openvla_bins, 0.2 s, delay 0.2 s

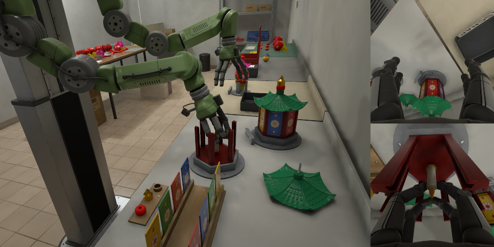R 122 43 764, 47 85 25, 33 -43 84, 6, tips 18 -11 145, 18 11 145, -18 5 145, -18 -4 145. L 208 -195 1048, 14 94 32, 84 -28 47, 126, tips 18 74 147, 18 -74 147, -18 -74 147, -18 74 147. Base. Camera 473, -6 -90 -43

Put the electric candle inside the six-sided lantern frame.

133 115 121 128 129 126 0 128 128 128 128 128 129 128 128 128 128 128 128 130 129 128 128 128 128 255 128 128 128 128 128 128 128 128 128 128 128 128 128 128 128
